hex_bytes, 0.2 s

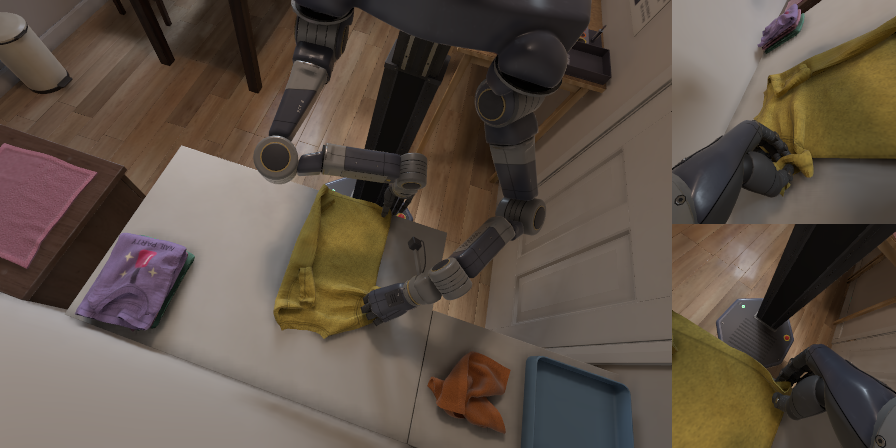R 207 810 414, -17 91 -39, 37 42 83, 10, tips 15 34 125, 21 58 126, 4 59 125, -12 58 122, -28 60 109. L 168 820 145, 0 100 0, 97 0 26, 5, tips 16 -40 121, 21 -59 123, 4 -61 124, -12 -59 122, -28 -61 110. Base. Camera 1615, 7 91 41, 100 -7 0

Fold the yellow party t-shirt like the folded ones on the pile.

803820802800800800FF68018298008007C48028007D78018007D48017FF7D7800800800800800800800F858008008007FF80E8018008187FB80080F8007FE811800800800800
